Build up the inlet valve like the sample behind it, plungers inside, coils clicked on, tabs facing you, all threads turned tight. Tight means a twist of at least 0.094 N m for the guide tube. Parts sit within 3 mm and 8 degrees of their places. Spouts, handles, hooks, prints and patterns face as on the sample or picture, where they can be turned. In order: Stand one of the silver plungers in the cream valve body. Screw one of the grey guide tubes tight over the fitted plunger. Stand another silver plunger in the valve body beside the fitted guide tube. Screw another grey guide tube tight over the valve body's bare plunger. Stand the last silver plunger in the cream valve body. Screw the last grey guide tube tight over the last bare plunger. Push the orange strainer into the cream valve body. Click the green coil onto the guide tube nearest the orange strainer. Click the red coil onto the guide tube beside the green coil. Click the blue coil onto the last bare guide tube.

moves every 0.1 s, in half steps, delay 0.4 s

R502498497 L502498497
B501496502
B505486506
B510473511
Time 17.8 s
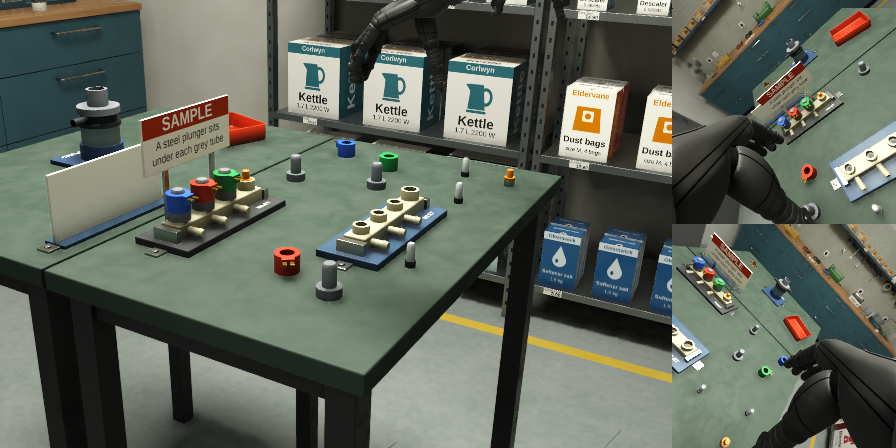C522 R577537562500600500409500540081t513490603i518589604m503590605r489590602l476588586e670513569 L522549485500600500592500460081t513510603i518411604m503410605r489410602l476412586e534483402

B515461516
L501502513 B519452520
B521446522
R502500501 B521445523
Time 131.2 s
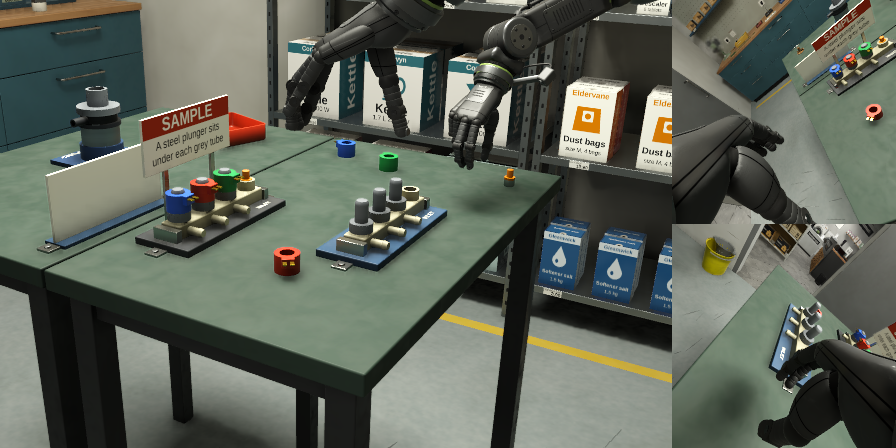C522 R563595557500600500440500420043t512511604i520567606m505567606r492534556l482533550e640524599 L506549430500600500595500468081t513510603i518411604m503410605r489410602l476412586e574506362

R557522558500452500500
R541522542499458497500
R526516525499470497500
hold
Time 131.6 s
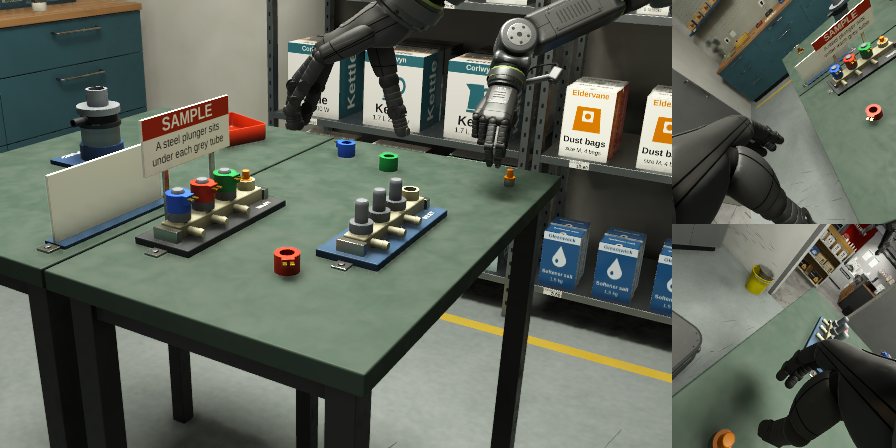C522 R575599570499600500464500407043t512511604i520567606m505567606r492534556l482533550e648525600 L506549430500600500595500468081t513510603i518411604m503410605r489410602l476412586e574505362

R507504504
hold
hold
hold
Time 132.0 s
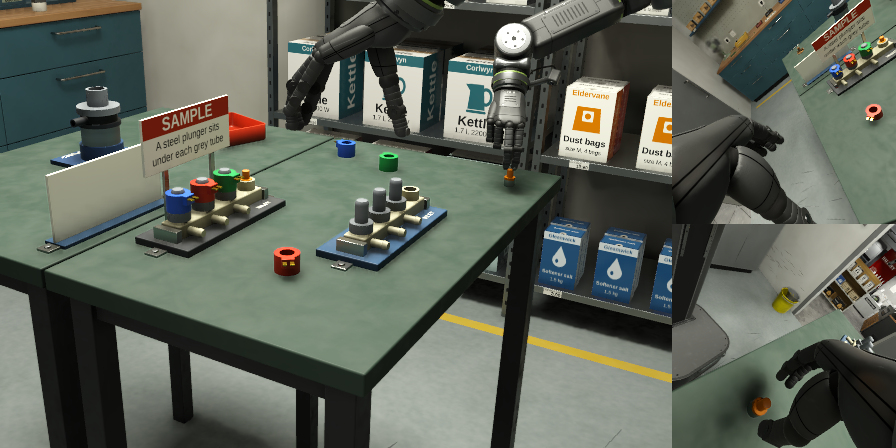C522 R580602576500600499483499402043t512511604i520567606m505567606r492534556l482533550e648526600 L506549430500600500595500468081t513510603i518411604m503410605r489410602l476412586e574506362

hold
hold
R499498497
R501500496
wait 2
R501498498
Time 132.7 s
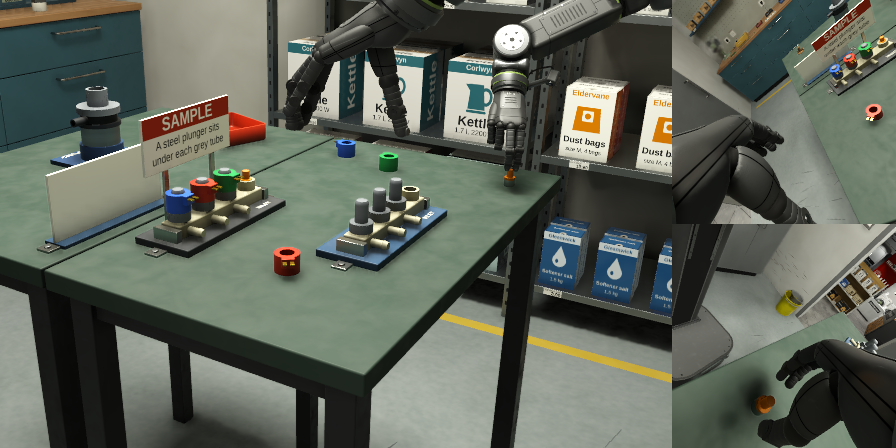C522 R580602576500600499483499401043t512511604i520567606m505567606r492534556l482533550e647526600 L506549430500600500595500468081t513510603i518411604m503410605r489410602l476412586e574506362

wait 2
R503512499502500501500t500506500i500494500m500494500
R503524499t500511500i500489500m500488500
R503528499t500512500i500487500m500487500
R501522498t500511500i500486499m500487499
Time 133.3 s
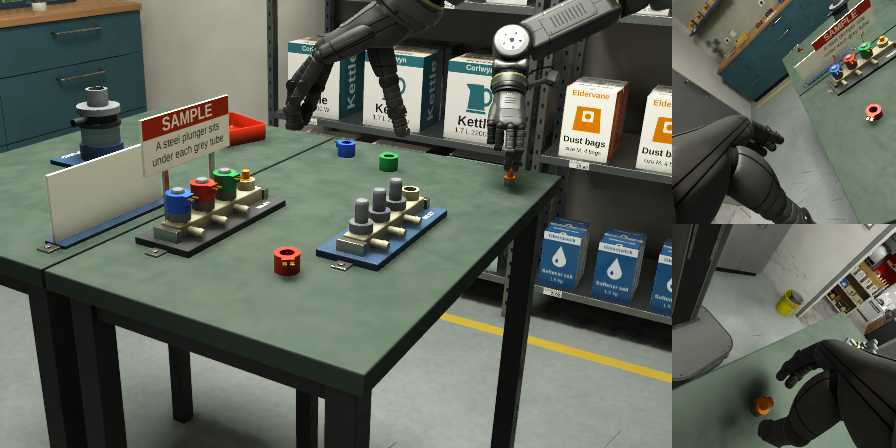C522 R580602575500600499483499401043t512511604i520567606m505567606r492534556l482533550e647526600 L506549430500600500595500468081t513510603i518411604m503410605r489410602l476412586e574506362

R501512498t500510500i500493499m500494499
R503506499t500504500i500494500m500494500
Rt500504500m500497500
Ri500499500m500499500
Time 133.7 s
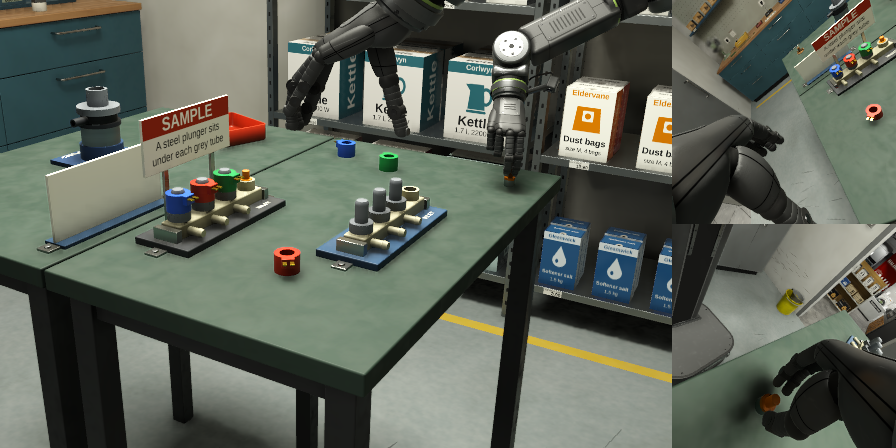C522 R580606575500600500483500401018t513523604i520554606m505554606r492534556l482533550e646527599 L506549430500600500595500468081t513510603i518411604m503410605r489410602l476412586e574506362

Rt501512497i499495498m500495498r500500498l500500499
Rt502520492i498491496m499491495l501500498
Rt501512496i499493498m500494498r500500497
R501496498500502500500m500494497l501501498
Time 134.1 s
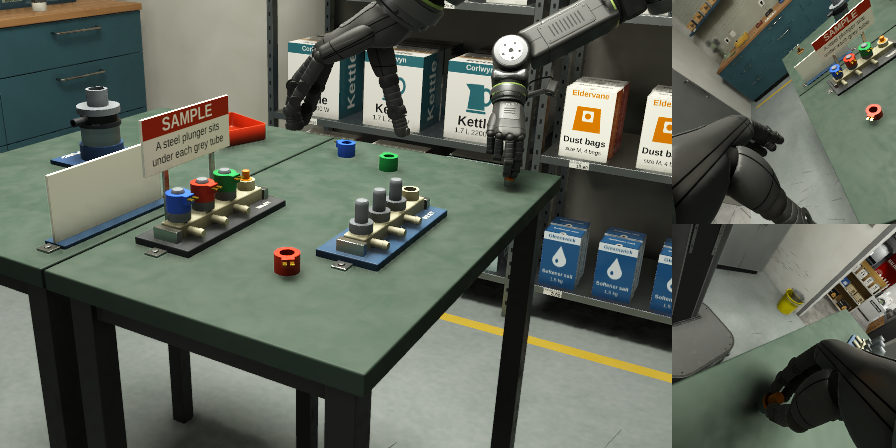C522 R580606575500600500483500401008t513528605i520549606m505548605r492534556l482533550e646527599 L506549430500600500595500468081t513510603i518411604m503410605r489410602l476412586e574506362

R496484495500512500500t501510496i499492497r500500498l501500498
R491470489500522500500t501509496i498493497r500500498l500500498
R470460473500532500500t501508497i498494498m500496498r500500498l500500498
R449460454500540500500t501508498i499496499r500500498l500500498
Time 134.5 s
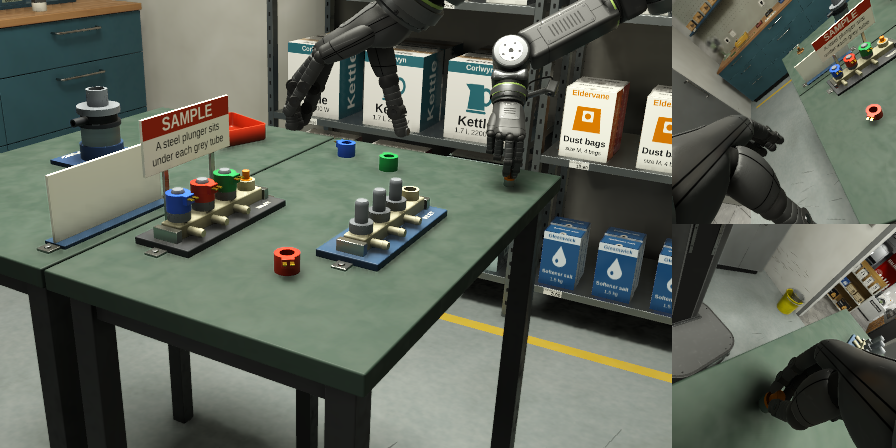C522 R580606576500600500483500401004t513532604i520548605m505547605r492534553l483533548e646527599 L506549430500600500595500468081t513510603i518411604m503410605r489410602l476412586e574506362

R426464435500544500500t502512496i499494498m499495498r500500498e465492498
R410468422499546502500i499493497r500500498l500500498e443490495
R403470415499548502500t502513495m499494497r500501498
R401474414499548502500t502513495i498492497m500494497l500501499
